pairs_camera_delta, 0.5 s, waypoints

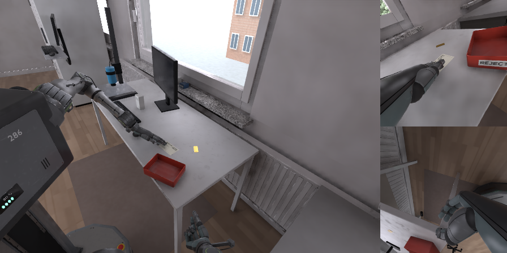R 21 422 816, -29 -56 78, -4 82 57, 24, tips 18 35 148, 28 77 149, 8 77 149, -12 48 79, -25 46 71. L -288 152 1184, -1 94 34, -96 8 -26, 35, tips 66 -124 89, 32 -171 115, 5 -183 121, -21 -173 116, -47 -145 104. Camera 812, 4 -82 -57

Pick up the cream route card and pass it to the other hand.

R: position x=+0 y=+0 z=+0 grip=+1 thumb thumb_x=+0 thumb_y=+0 thumb_z=+0 index index_x=+0 index_y=+0 index_z=+0 middle middle_x=+0 middle_y=+0 middle_z=-1 ring ring_x=+0 ring_y=+0 ring_z=+0 little little_x=+0 little_y=+1 little_z=+0 | L: position x=+51 y=+14 z=-18 rotation rx=-1.7 ry=+2.6 rz=+4.3 grip=-1 thumb thumb_x=+0 thumb_y=+0 thumb_z=+0 index index_x=+0 index_y=+0 index_z=+0 middle middle_x=+0 middle_y=+1 middle_z=+2 ring ring_x=+0 ring_y=+2 ring_z=+2 little little_x=+0 little_y=-2 little_z=-3
